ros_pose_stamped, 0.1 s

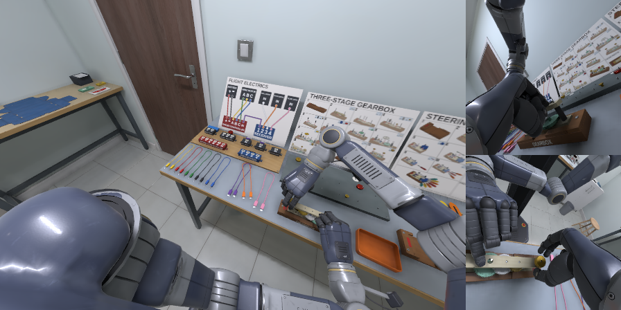R 440 -41 83, 0 1 -100, -89 46 0, 30, tips 15 24 124, 24 69 125, 6 69 125, -10 40 66, -21 40 59. L 432 -149 68, 80 27 -54, -51 -18 -84, 0, tips 21 -44 80, 16 -52 126, 6 -43 74, -10 -40 66, -22 -38 60. Base. Camera 106 34 573, 64 31 -70, 43 -90 0
right_pose: {position: {x: 0.4404, y: -0.0410, z: 0.0825}, orientation: {x: -0.519, y: 0.855, z: 0.002, w: 0.002}}
right_gripper: {position: 0.0299}
right_thumb: {thumb_x: 0.0149, thumb_y: 0.0243, thumb_z: 0.1245}
right_index: {index_x: 0.0235, index_y: 0.0690, index_z: 0.1252}
right_middle: {middle_x: 0.0062, middle_y: 0.0695, middle_z: 0.1251}
right_ring: {ring_x: -0.0101, ring_y: 0.0403, ring_z: 0.0659}
right_little: {little_x: -0.0212, little_y: 0.0396, little_z: 0.0593}
left_pose: {position: {x: 0.4317, y: -0.1488, z: 0.0681}, orientation: {x: -0.714, y: 0.509, z: -0.282, w: 0.389}}
left_gripper: {position: 0.0000}
left_thumb: {thumb_x: 0.0208, thumb_y: -0.0438, thumb_z: 0.0803}
left_index: {index_x: 0.0165, index_y: -0.0520, index_z: 0.1258}
left_middle: {middle_x: 0.0063, middle_y: -0.0431, middle_z: 0.0742}
left_ring: {ring_x: -0.0099, ring_y: -0.0404, ring_z: 0.0662}
left_little: {little_x: -0.0223, little_y: -0.0383, little_z: 0.0601}
base: {forward: 0.0000, left: 0.0000, turn_left: 0.000}

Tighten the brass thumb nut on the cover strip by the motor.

right_pose: {position: {x: 0.4405, y: -0.0410, z: 0.0824}, orientation: {x: -0.518, y: 0.855, z: 0.002, w: 0.002}}
right_gripper: {position: 0.0239}
right_thumb: {thumb_x: 0.0149, thumb_y: 0.0303, thumb_z: 0.1245}
right_index: {index_x: 0.0235, index_y: 0.0650, index_z: 0.1252}
right_middle: {middle_x: 0.0062, middle_y: 0.0645, middle_z: 0.1251}
right_ring: {ring_x: -0.0101, ring_y: 0.0402, ring_z: 0.0655}
right_little: {little_x: -0.0209, little_y: 0.0396, little_z: 0.0593}
left_pose: {position: {x: 0.4325, y: -0.1475, z: 0.0631}, orientation: {x: -0.715, y: 0.511, z: -0.278, w: 0.388}}
left_thumb: {thumb_x: 0.0214, thumb_y: -0.0444, thumb_z: 0.0809}
left_index: {index_x: 0.0175, index_y: -0.0450, index_z: 0.1228}
left_middle: {middle_x: 0.0061, middle_y: -0.0428, middle_z: 0.0748}
left_ring: {ring_x: -0.0099, ring_y: -0.0406, ring_z: 0.0661}
left_little: {little_x: -0.0224, little_y: -0.0386, little_z: 0.0606}
base: {forward: 0.0000, left: -0.0001, turn_left: 0.000}
